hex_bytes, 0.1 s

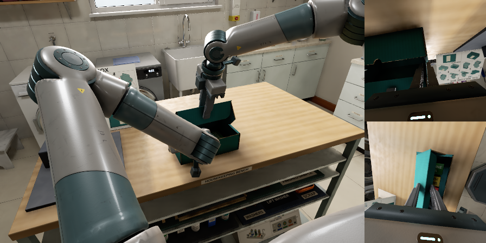R 64 371 692, -10 95 30, 30 32 -90, 34. L -38 439 647, -29 42 86, -95 0 -32, 12. Base. Camera 539, -2 51 86, 100 5 0

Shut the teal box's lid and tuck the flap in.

7FF7FC801800800800BD27FC7FE758800800800E7B800800800
